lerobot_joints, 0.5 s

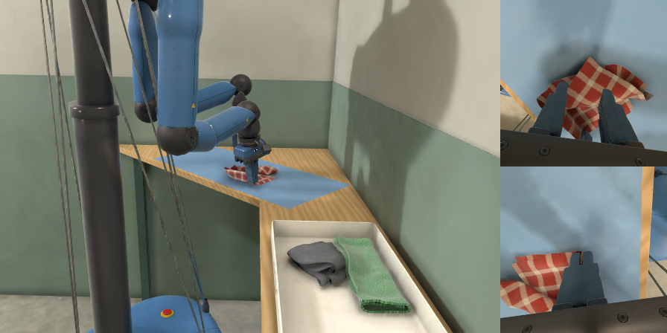R joints -35 -13 112 0 -88 -75, 342 -31 826, 16 12 -98, -92 -34 -19, 2. L joints -23 -8 120 0 -109 -87, 361 99 888, 4 -1 -100, 94 -34 4, 39. Torso joints 730. Base. Camera -195 -1195 1241, 40 87 -28, 91 -41 2
{"right_j1.pos": -34.9, "right_j2.pos": -12.6, "right_j3.pos": 111.6, "right_j4.pos": 0.3, "right_j5.pos": -87.7, "right_j6.pos": -75.5, "right_grip.pos": 2, "left_j1.pos": -22.8, "left_j2.pos": -8.0, "left_j3.pos": 119.5, "left_j4.pos": -0.1, "left_j5.pos": -109.3, "left_j6.pos": -87.1, "left_grip.pos": 42, "t1.pos": 730.3, "forward.pos": 0.0, "left.pos": 0.0, "turn_left.pos": 0.0}

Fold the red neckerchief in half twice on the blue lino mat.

{"right_j1.pos": -35.0, "right_j2.pos": -12.6, "right_j3.pos": 111.6, "right_j4.pos": 0.2, "right_j5.pos": -87.7, "right_j6.pos": -75.4, "right_grip.pos": 0, "left_j1.pos": -19.2, "left_j2.pos": -10.3, "left_j3.pos": 116.9, "left_j4.pos": 1.9, "left_j5.pos": -102.0, "left_j6.pos": -107.9, "left_grip.pos": 33, "t1.pos": 730.2, "forward.pos": -0.1, "left.pos": 0.0, "turn_left.pos": 0.0}
